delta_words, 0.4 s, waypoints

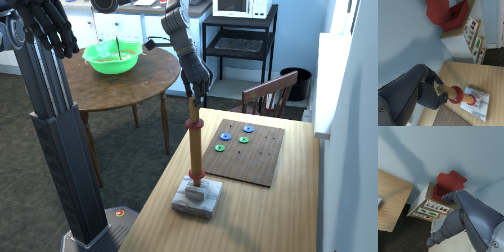R -264 215 605, 0 100 0, 84 0 -54, 96, tips 15 -12 123, 21 106 124, 4 106 125, -13 107 122, -28 104 102. L -5 515 896, 1 100 0, -51 0 86, 10, tips 16 -29 124, 16 -63 125, 6 -44 64, -10 -41 57, -22 -41 52. Base. Camera 933, -2 56 83, 100 4 0

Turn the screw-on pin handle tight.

R right 0 tipaway 0 L right 1 near 1 cw 30 close 10t501487496i502513496m500499499r499499499l500499499 B500500500
